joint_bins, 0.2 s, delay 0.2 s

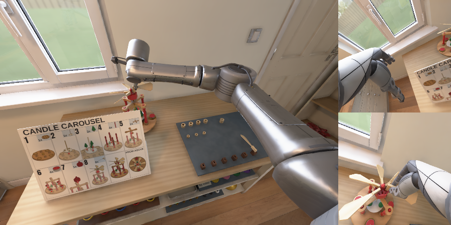R joints 85 28 -69 87 51 -79 91, 760 60 1044, 6 21 -98, 99 -15 2, 0, tips 17 40 134, 17 59 136, 7 48 68, -11 47 60. L joints 63 123 -37 130 100 -71 51, 455 482 1227, 0 -1 -100, -97 -26 0, 104, tips 9 10 133, 25 -112 135, 6 -113 135, -11 -113 131. Torso joints 680. Base. Camera 138 -11 1387, 74 -12 -66, -16 -99 0

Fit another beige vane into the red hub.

126 127 127 127 127 129 128 0 128 128 128 128 128 128 128 128 128 128 128 128 128 128 128 128 128 128 128 255 128 128 128 128 128 128 128 128 128 128 128 128 128 128 128 128
